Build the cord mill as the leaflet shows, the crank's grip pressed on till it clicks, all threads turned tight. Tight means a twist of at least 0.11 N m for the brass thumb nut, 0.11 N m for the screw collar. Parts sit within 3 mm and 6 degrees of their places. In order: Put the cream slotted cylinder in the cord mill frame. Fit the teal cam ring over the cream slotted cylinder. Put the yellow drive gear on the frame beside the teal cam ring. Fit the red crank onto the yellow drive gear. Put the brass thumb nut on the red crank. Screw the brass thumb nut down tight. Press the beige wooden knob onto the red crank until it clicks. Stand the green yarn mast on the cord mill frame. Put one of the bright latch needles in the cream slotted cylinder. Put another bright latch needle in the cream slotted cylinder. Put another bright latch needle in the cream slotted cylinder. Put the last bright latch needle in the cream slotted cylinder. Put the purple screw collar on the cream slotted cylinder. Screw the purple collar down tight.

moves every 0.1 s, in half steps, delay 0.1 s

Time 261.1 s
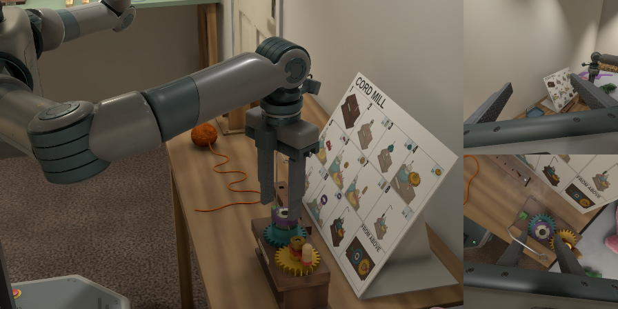C527 R517644478501600501564500423058e439593444 L466565647581507442443488419128e402622743

hold
R498494500
hold
hold
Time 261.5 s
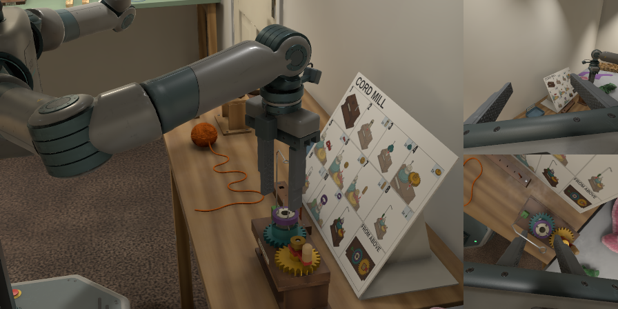C527 R517641478501600501564500423058e440591444 L466565647581507442443488419128e402622743

R484494489
R467492476
R445488457504502497500
R432486452507504493500
R433486458518512476500
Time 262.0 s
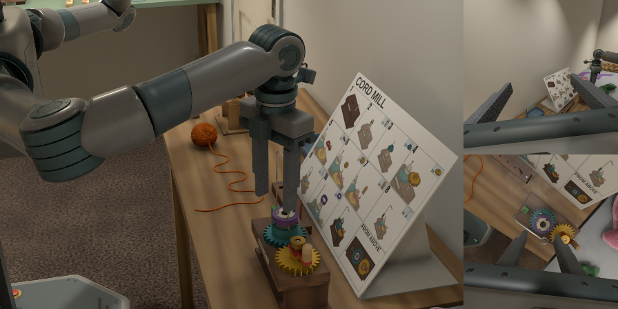C527 R513640475501600501564500423058e436592441 L466565647581507442443488419128e402622743

R442484472529518460500
R448484483537524446500
R451482487540526440500
R453480488539528438500
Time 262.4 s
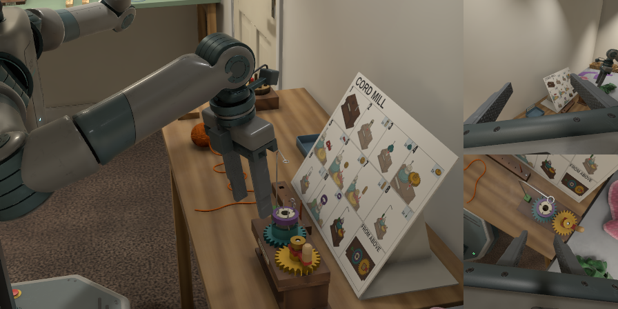C527 R504638469519597513558499418058e417602430 L466565647581507442443488419128e402622743

R457478488537526438500e335608468
R461478489532524445500
R466482492526520452500
R473486495520516464500
